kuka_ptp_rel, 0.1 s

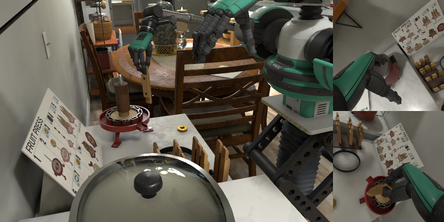R joints 97 73 -80 101 105 -67 -19, 495 -280 283, -1 0 -100, 69 72 -1, 5, tips 15 36 124, 23 56 125, 6 55 125, -10 43 56, -22 42 50. L joints 124 69 -77 117 91 -98 47, 407 251 455, 0 0 -100, -100 0 0, 96, tips 15 12 123, 21 -106 124, 4 -106 125, -13 -107 122, -28 -104 102. Torso joints 315. Base. Camera 649 781 591, -20 -89 -42, -97 23 -3

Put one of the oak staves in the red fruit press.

R: PTP_REL {A1 0.13, A2 0.47, A3 -0.22, A4 -0.12, A5 -4.45, A6 0.61, A7 7.21}
R: GRIP(0.0)
R: SET_middle({middle_x -0.2, middle_y -0.8, middle_z -0.9})
R: SET_ring({ring_x 0.4, ring_y 1.1, ring_z -0.7})
